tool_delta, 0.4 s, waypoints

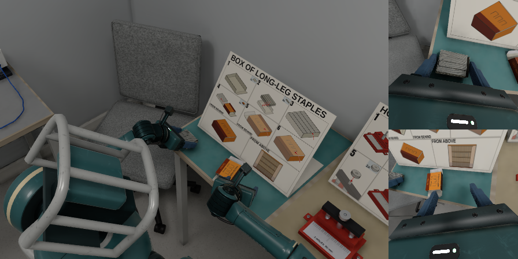R 141 991 696, 34 64 69, 90 0 -44, 77. L -30 1060 948, 60 65 47, 62 0 -79, 77. Base. Camera 1076, 0 73 68, 100 0 0

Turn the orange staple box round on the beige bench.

R491436536492498507500 L518480460490500509503 B500500500
